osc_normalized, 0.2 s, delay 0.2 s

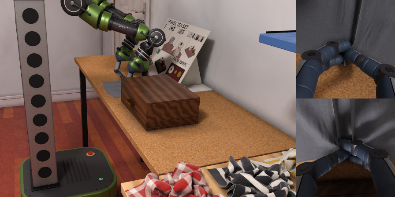R 275 -325 795, 0 7 -100, 100 0 0, 0, tips 0 -3 139, 12 -2 144, -12 12 142. L 278 -148 796, 1 -6 -100, -100 -1 -1, 0, tips 0 6 140, 12 -1 146, -12 -11 141. Base. Camera -164 -1586 1263, 34 87 -35, 94 -35 3

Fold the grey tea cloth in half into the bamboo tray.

[0.014, -0.001, -0.001, 0.000, 0.000, 0.000, 1.00, 0.000, 0.007, -0.002, 0.000, -0.005, -0.007, 0.000, -0.010, -0.002, 0.014, 0.004, 0.003, 0.000, 0.000, 0.000, 1.00, 0.000, -0.014, -0.001, 0.000, 0.000, 0.000, 0.000, 0.000, 0.000, 0.000, 0.000, 0.000]
